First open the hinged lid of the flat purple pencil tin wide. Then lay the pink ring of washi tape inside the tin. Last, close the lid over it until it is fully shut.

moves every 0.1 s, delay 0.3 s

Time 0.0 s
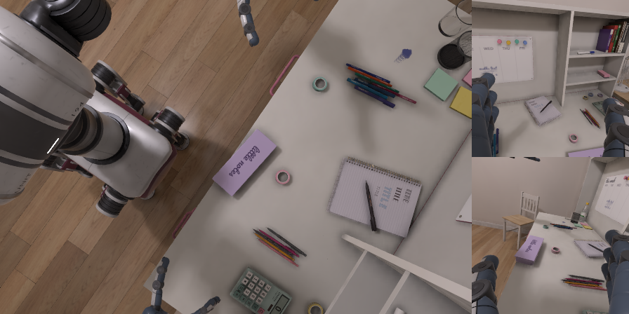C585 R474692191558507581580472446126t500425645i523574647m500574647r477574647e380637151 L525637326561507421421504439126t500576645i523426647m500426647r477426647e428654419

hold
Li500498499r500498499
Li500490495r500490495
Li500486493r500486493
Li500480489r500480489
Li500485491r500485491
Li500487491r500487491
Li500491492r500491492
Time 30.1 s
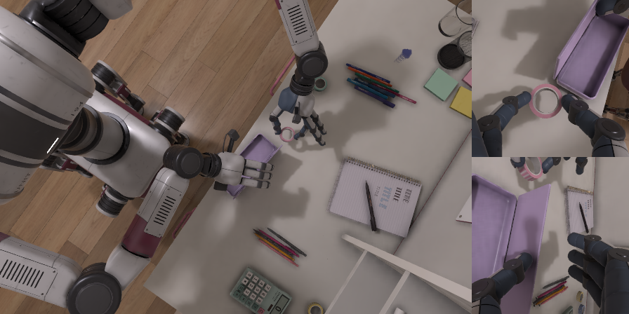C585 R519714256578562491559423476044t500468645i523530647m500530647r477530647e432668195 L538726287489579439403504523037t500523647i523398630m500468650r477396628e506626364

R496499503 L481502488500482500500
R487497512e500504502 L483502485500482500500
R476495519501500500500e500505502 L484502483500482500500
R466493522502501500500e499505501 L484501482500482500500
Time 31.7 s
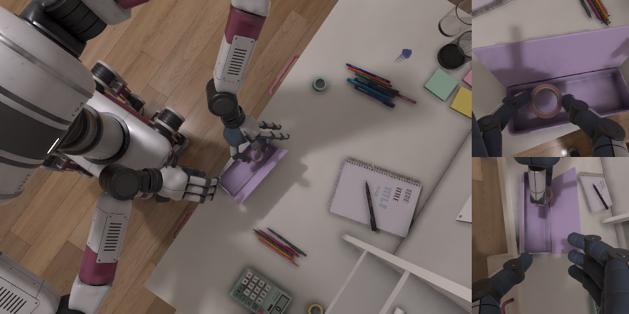C585 R483712252574567502558436450044t500468645i523530647m500530647r477530647e414675176 L515728271536579450416503445037t500523647i523398630m500468650r477396628e509621348

hold
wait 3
Rt500492500i500508500m500508500r500508500 L500509499
Rt500483500i500517500m500517500r500517500 L500518497
R501500500t500476500i500524500m500524500r500524500 L500521497
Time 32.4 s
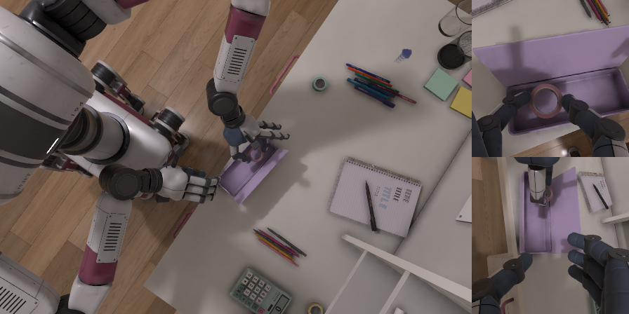C585 R483712252574567501559436450044t500468645i523530647m500530647r477530647e414675176 L515728271536579450416503446037t500523647i523398629m500468650r477396628e509621348

Rt500475500i500526500m500526500r500526500 L500519499
Rt500471499i500528499m500528499r500528499 L500515500
Rt500477500i500517500m500517500r500517500 L500510500
Rt500485500i500510500m500510500r500510500 L500505500
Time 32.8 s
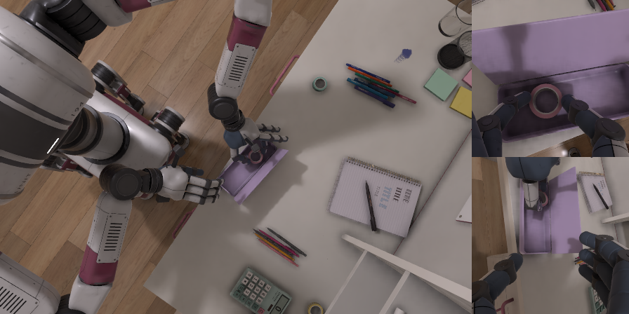C585 R484712252574567501559436450085t500449646i523552647m500552647r477552647e414675176 L515736270536579450416503446037t500523647i523398629m500468650r477396628e511628346

Ri500507500m500507500r500507500
Rt500496499
R500500500
hold
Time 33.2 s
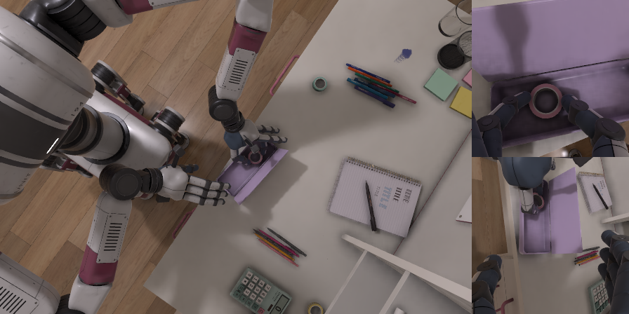C585 R484712252574567501559436450126t500427646i523571647m500571647r477571647e414675176 L515739270536579450416504446037t500523647i523398629m500468650r477396628e512630345

Lt500498500i500499499m500504500
Lt500501500i500499500m500501500
Lt500502500m500498500
Lt500503500m500497500
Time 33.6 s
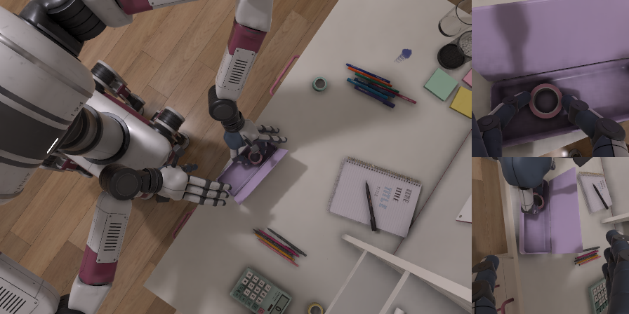C585 R483712252574567501559436450126t500425645i523575647m500575647r477575647e414675176 L515739270536579450416503446037t500523647i523398629m500468650r477396628e512630345

Lt500504499i500501501m500496499
Lt500509498i500499500m500495498
Lt500515498m500492497
Lt500511498m500497497r500501501
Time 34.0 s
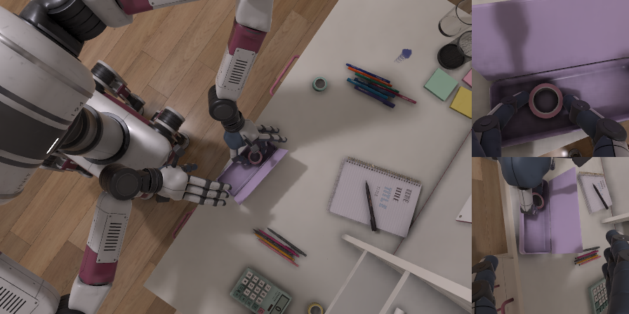C585 R484712252574567501559436450126t500424645i523575647m500575647r477575647e414675176 L515739270536579450416503446042t500525647i523398629m500465650r477396628e512630345

Lm500501498
Lt500502499m500504499
hold
hold
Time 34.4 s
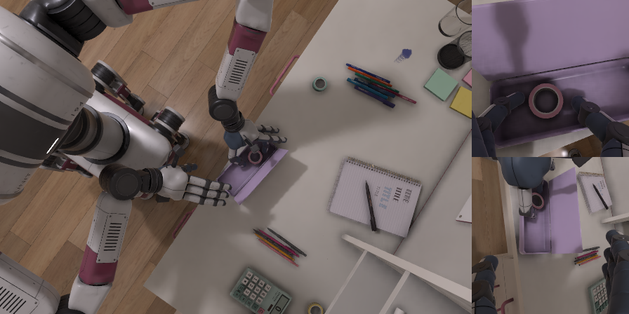C585 R484712252574567501559436450126t500424645i523575647m500575647r477575647e414675176 L515739270536579450416503446058t500537645i523399630m500462647r477397629e512630345

L500494500i500498498
L500484500m500501500
L502473499
L505465497500499501500
L511461493
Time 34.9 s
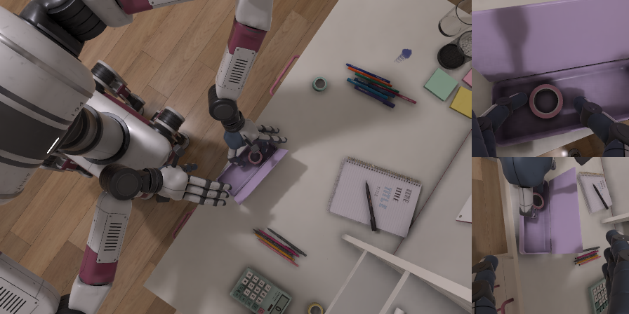C585 R484712252574567501559436450126t500424645i523575647m500575647r477575647e414675176 L515736270536579450416503446056t500538645i523399631m500464647r477397629e511628346

L518460489499498502500
L525464483499498502500
L530473478499498502500
L531488475
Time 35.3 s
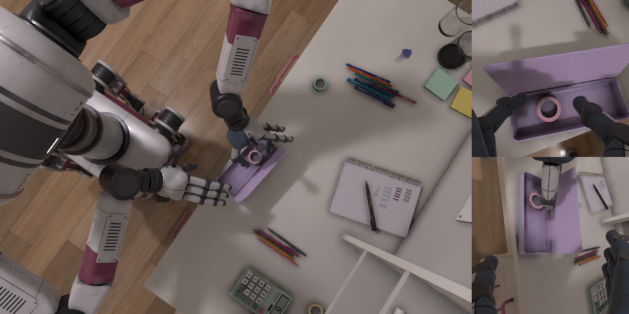C585 R484712252574567501559436450126t500424645i523575647m500575647r477575647e414675176 L520720267535579449417501444056t500538645i523399631m500464647r477397629e507612346

L529505475500499500500
L521516482
L510520491
L502517498
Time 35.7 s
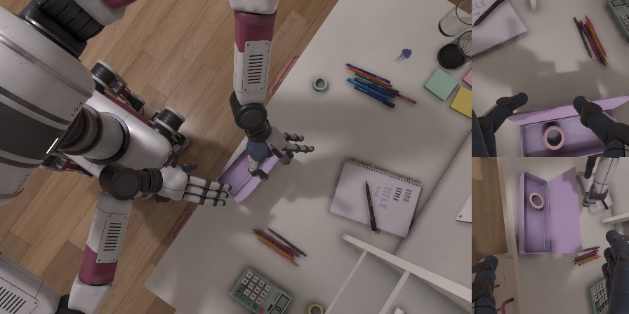C585 R483712252574567501559436450126t500424645i523575647m500575647r477575647e414675176 L532714258535579450418500443056t500538645i523399631m500464647r477397629e505606335

hold
hold
hold
hold
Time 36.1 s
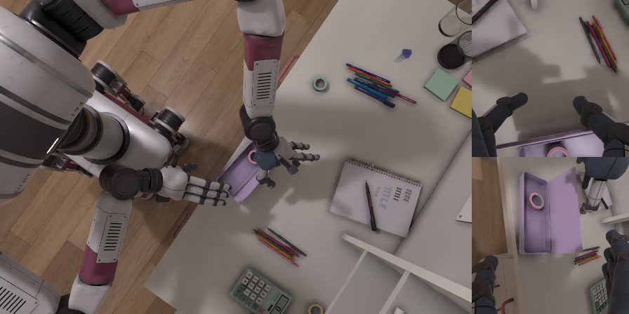C585 R484712252574567501559436450126t500424645i523575647m500575647r477575647e414675176 L535721255535579450418500442056t500538645i523399631m500464647r477397629e507612333

L493499507
L486498513
L482497517
L480499518
L480501517
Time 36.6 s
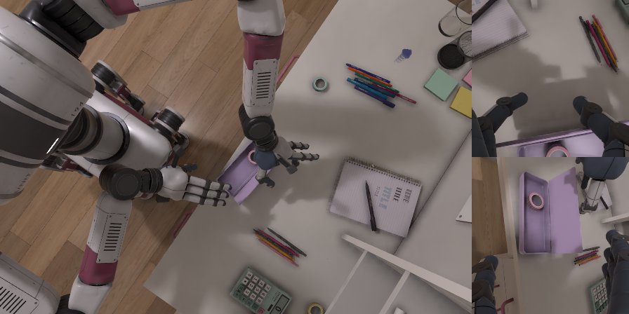C585 R484712252574567501559436450126t500424645i523575647m500575647r477575647e414675176 L533720257535579450418500442056t500538645i523399631m500464647r477397629e507612336

L480503517
L482505516
L484509515
L486512513
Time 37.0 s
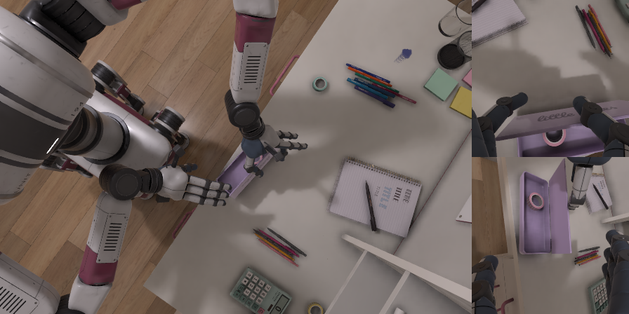C585 R484712252574567501559436450126t500424645i523575647m500575647r477575647e414675176 L525720264535579450418500442055t500537645i523399631m500464647r477397629e507612344

L488514512
L489515510
L491516508
L494515506
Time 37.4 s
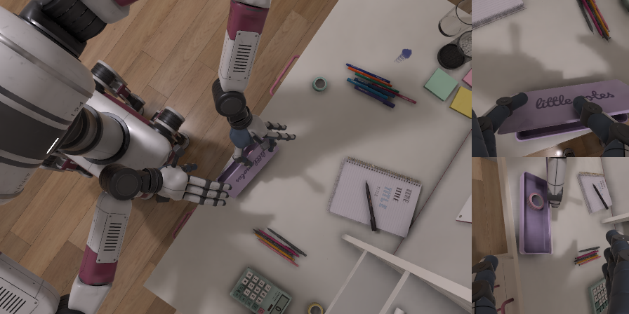C585 R484712252574567501559436450126t500424645i523575647m500575647r477575647e414675176 L518724271535579450418500442055t500537645i523399631m500464647r477397629e508618350

L495514504
L497512502
L499510501
L500509501
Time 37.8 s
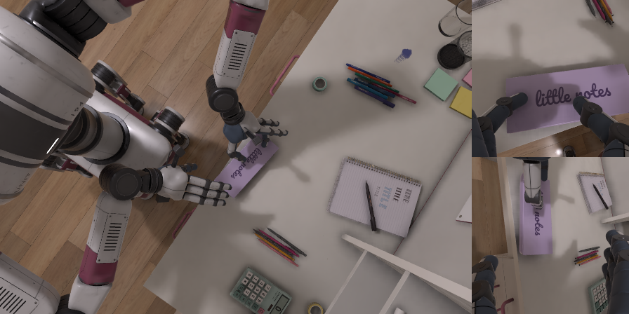C585 R484712252574567501559436450126t500424645i523575647m500575647r477575647e414675176 L514731274535579450418500442055t500537645i523399631m500464647r477397629e509624352

L500510501
L500510501
L500510501t500500501
hold
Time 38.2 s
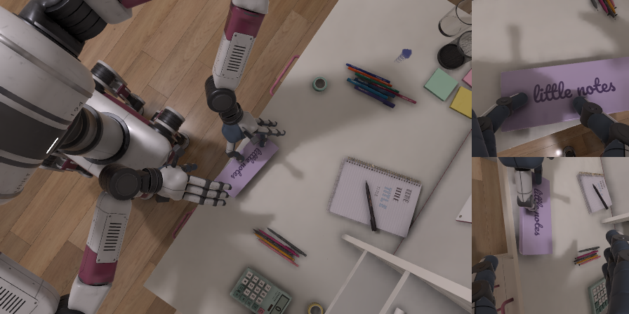C585 R483711252574567501559436450126t500424645i523575647m500575647r477575647e414675176 L514733274535578449418499442055t500537644i523399631m500464647r477397629e510627352

hold
R494496496 L500499501501498500500t500505501m500496501
R486493492 L500488501501497500500t500516501m500486501
R482491490 L500473500500495499500t500527499m500473499
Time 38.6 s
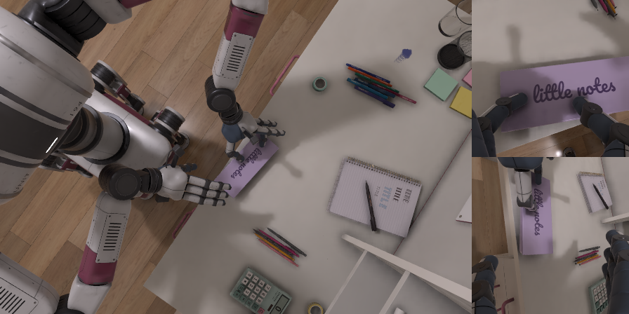C585 R483712252574567501559436450126t500424645i523575647m500575647r477575647e414675176 L514734274536578449418499443055t500537644i523399631m500464646r477397629e510628352

R480491490e488497489 L499464500498492498500t500529499m500472499
R481492491e488498490 L499464499497488497500t500528499m500474499
R485494492e490498491 L499469499497486496500t500517500
R491497495 L499474499497486496500t500509500
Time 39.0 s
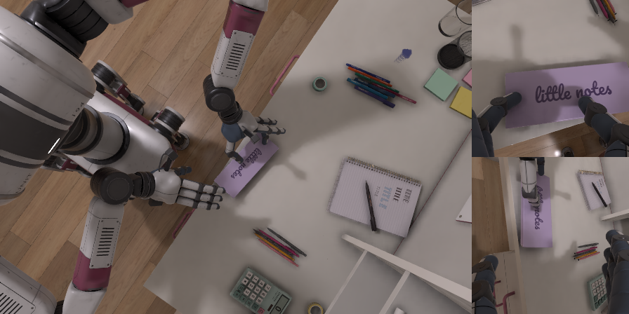C585 R477709249574567501558436450126t500424645i523575647m500575647r477575647e410674171 L514726274539578450422500438089t500553646i523399631m500447647r477397629e508621354

R496499498 L499480500498488497500t500504499
R500500500 L500489500499493499500t500501499
hold
Lt500501500
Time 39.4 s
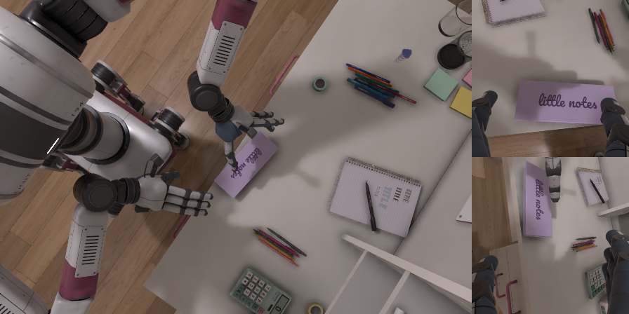C585 R472707246574567501558436450126t500424645i523575647m500575647r477575647e407673169 L514714274552573456435500424126t500575645i523399631m500426646r477397629e507616353

hold
hold
hold
hold
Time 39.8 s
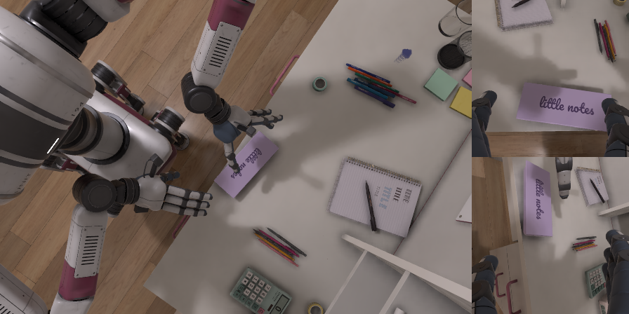C585 R472707246574567501559436450126t500424645i523575647m500575647r477575647e407673169 L514712274554573458438500421126t500576645i523399631m500426646r477397629e507616352

hold
hold
hold
hold
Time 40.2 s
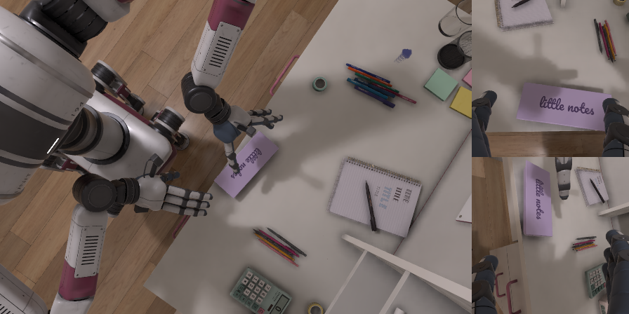C585 R472707246574567501559436450126t500424645i523575647m500575647r477575647e407673169 L514712274554573458438500422126t500576645i523399631m500426646r477397629e507616352

hold
hold
hold
hold
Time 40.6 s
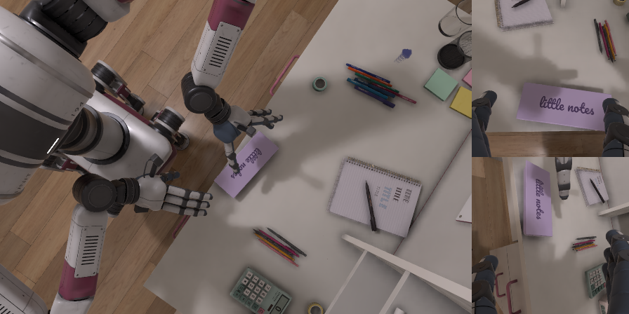C585 R472707246574567501559436450126t500424645i523575647m500575647r477575647e407673169 L514712274554573458438500422126t500576645i523399631m500426646r477397629e507616352

done
